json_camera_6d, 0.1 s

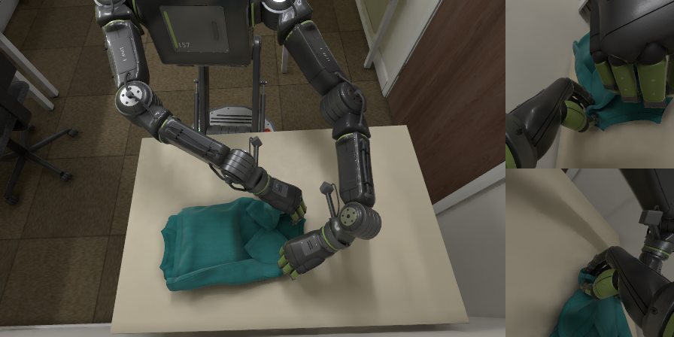R 94 112 776, 11 61 79, 97 9 -21, 19, tips 15 30 125, 21 63 125, 4 63 125, -13 65 122, -28 66 109. L 106 228 723, -2 57 82, 96 -22 18, 20, tips 15 -29 124, 21 -64 125, 4 -64 125, -13 -64 122, -28 -66 109. Base. Camera 780, -4 -44 -90
{"right": {"position": [0.094, 0.112, 0.776], "rotation": [0.200, -0.791, 0.579, 0.973, 0.093, -0.209], "gripper": 0.019, "thumb": [0.015, 0.030, 0.125], "index": [0.021, 0.063, 0.125], "middle": [0.004, 0.063, 0.125], "ring": [-0.013, 0.065, 0.122], "little": [-0.028, 0.066, 0.109]}, "left": {"position": [0.106, 0.228, 0.723], "rotation": [-0.288, -0.790, 0.541, 0.957, -0.224, 0.182], "gripper": 0.020, "thumb": [0.015, -0.029, 0.124], "index": [0.021, -0.064, 0.125], "middle": [0.004, -0.064, 0.125], "ring": [-0.013, -0.064, 0.122], "little": [-0.028, -0.066, 0.109]}, "base": [0.000, 0.000, 0.000]}

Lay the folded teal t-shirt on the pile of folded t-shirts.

{"right": {"position": [0.094, 0.111, 0.774], "rotation": [0.200, -0.791, 0.579, 0.973, 0.093, -0.209], "gripper": 0.027, "thumb": [0.015, 0.025, 0.125], "index": [0.021, 0.068, 0.125], "middle": [0.004, 0.068, 0.125], "ring": [-0.013, 0.068, 0.122], "little": [-0.028, 0.071, 0.109]}, "left": {"position": [0.107, 0.227, 0.720], "rotation": [-0.287, -0.790, 0.541, 0.958, -0.224, 0.182], "gripper": 0.029, "thumb": [0.015, -0.024, 0.124], "index": [0.021, -0.069, 0.125], "middle": [0.004, -0.070, 0.125], "ring": [-0.013, -0.070, 0.122], "little": [-0.028, -0.072, 0.109]}, "base": [0.000, 0.000, 0.000]}
